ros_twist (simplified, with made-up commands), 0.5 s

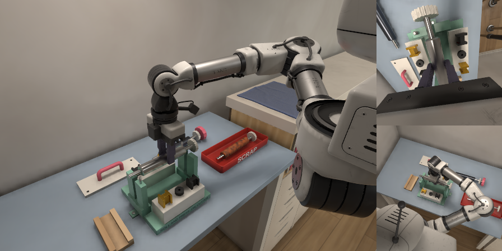R 621 56 147, 0 1 -100, -100 1 0, 30. Base. Camera 182 360 555, 65 -57 -50, -66 -75 0

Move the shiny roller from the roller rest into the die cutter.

twist: {linear: {x: -0.001, y: 0.002, z: -0.038}, angular: {x: -0.03, y: 0.00, z: 0.00}}
gripper: {position: 0.000}
cmd_vel: {linear: {x: 0.000, y: 0.000}, angular: {z: 0.000}}
